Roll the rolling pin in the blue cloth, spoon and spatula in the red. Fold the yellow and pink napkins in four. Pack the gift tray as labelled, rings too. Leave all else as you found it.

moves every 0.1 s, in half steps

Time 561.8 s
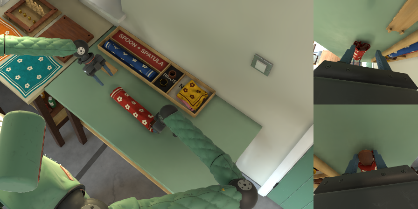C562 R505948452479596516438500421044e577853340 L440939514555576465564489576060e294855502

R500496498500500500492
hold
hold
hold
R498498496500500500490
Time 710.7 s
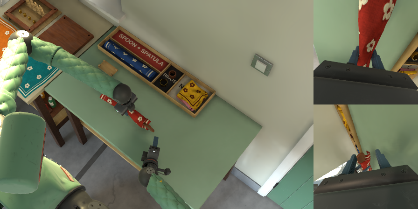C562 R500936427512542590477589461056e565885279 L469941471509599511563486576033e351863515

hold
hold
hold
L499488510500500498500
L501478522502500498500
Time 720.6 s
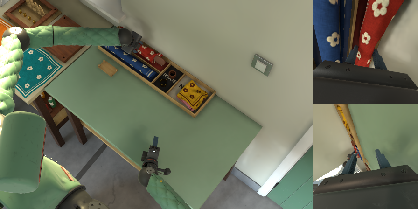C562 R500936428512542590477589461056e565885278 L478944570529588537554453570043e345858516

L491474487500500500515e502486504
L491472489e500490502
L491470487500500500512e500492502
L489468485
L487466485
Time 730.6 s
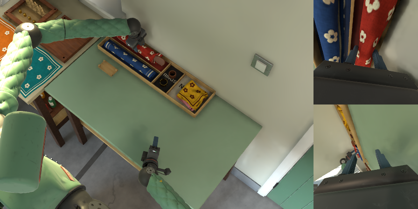C562 R500936428512542590477589461056e565885278 L479946571513598515563481575043e360853517

hold
L498500498
L498504500
L498506500
L498508498
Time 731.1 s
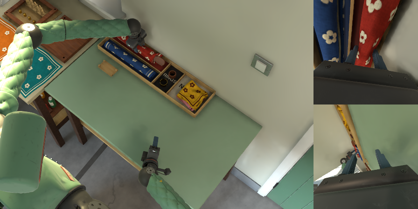C562 R500936428512542590477589461056e565885278 L479948571513598514563481575043e360854517

L498508498
L500510498
L500508500
L498504498
hold
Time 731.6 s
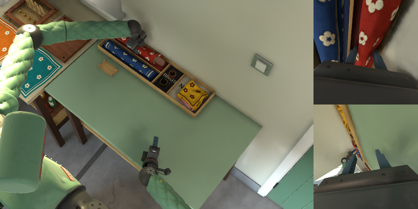C562 R500936428512542590477589461056e565885278 L480950571513598515563481575044e361856517

L498500498
hold
hold
L498494498
L498488498
L498484498
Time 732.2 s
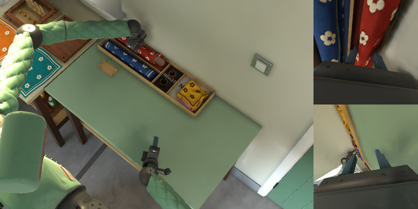C562 R500937428512542590477589461056e565885279 L480949571513598515563481575043e360855517

L498482498
L498480498
L498480500500500500507
L496482502
L494484504500500500516
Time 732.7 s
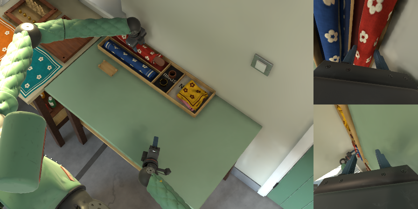C562 R500936428512542590477589461056e565885278 L479945571513598514563481575059e359854517

L494484506
L492484506500500500509
L492484508e512494501
L490484507
L485488509
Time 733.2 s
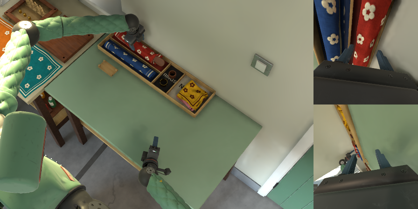C562 R500937428512542590477589461056e565885278 L477941573513598514563481575068e358851518

L481494513
L479498517
L479498517
L477498517
L477500515
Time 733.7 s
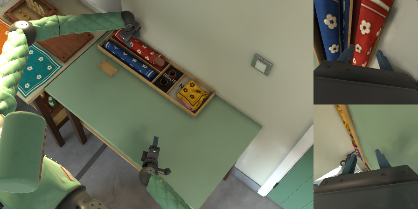C562 R500936428512542590477589461056e565885278 L471942578513598514563481575068e354851518

L481502513
L485504509
L490508505
L494512502500500500496
L496512500
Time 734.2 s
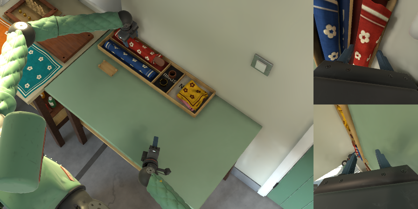C562 R500936428512542590477589461056e565885278 L469945581513598514563481575068e353852518

L498508498
L498502498
L498498498500500500496
L498498496
L498498496500500500496
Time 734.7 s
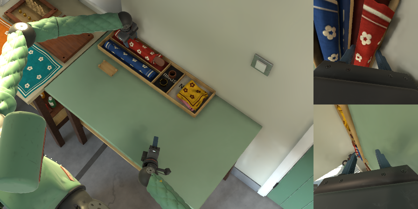C562 R500936428512542590477589461056e565885279 L468946580513598514563481576056e353853517

hold
L498498498502500500496
L498500498
L498502498500500500496
L498504498
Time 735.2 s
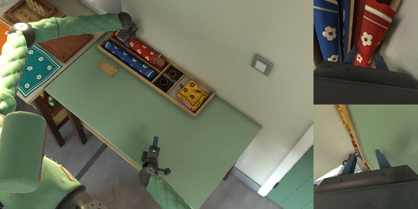C562 R500936428512542590477589461056e565885278 L468947580512598514563481575048e353854517

L498504498500500500497
L498506498
L500506498
L500506498
L498504498e520504499
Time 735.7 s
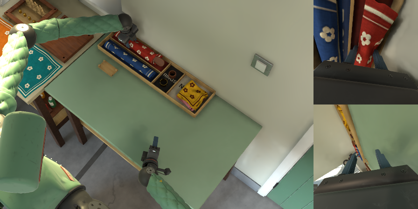C562 R500936428512542590477589461056e565885278 L468949580512598514563481575046e353855517

L498504498
L498504498
hold
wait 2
L498498498500500500496
L498500498
